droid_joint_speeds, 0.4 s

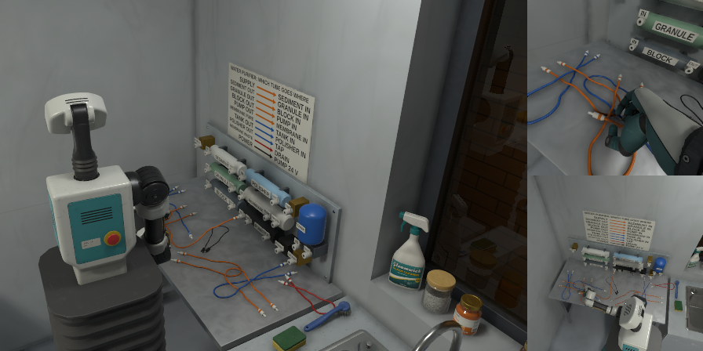R joints 13 6 87 -26 -69 86, 531 -347 854, 40 11 -91, 27 -96 0, 11, tips 17 29 106, 17 65 108, 6 44 74, -10 40 66, -21 39 59. Torso joints 397. Base. Camera -1266 177 1970, 77 -46 -44, -49 -87 5

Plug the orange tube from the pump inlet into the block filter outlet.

[0.02, -0.03, -0.28, -0.10, 0.21, 0.15, 0.88, 0.000, 0.000, 0.000, 0.000, 0.000, 0.000, 0.000, 0.000, 0.000, 0.000, 0.000, 0.000, 0.000, 0.000, 0.000, 0.000, 0.000, 0.000, 0.000]
